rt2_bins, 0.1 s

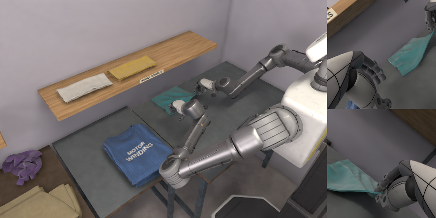R 715 -137 107, 39 4 -92, 92 10 39, 0, tips 19 50 133, 26 63 136, 7 54 133, -11 53 131. L 614 133 151, 24 -4 -97, -96 15 -24, 41, tips 14 -22 134, 25 -79 135, 6 -79 136, -11 -80 131. Base. Camera -128 865 1139, 57 -48 -67, -64 -77 0

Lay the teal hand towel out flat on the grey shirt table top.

0 123 128 129 129 129 129 255 128 128 128 128 128 128 128 128 128 128 128 128 128 128 128 128 128 128 154 128 128 128 128 128 128 128 128 128 128 128 128 128 128 128
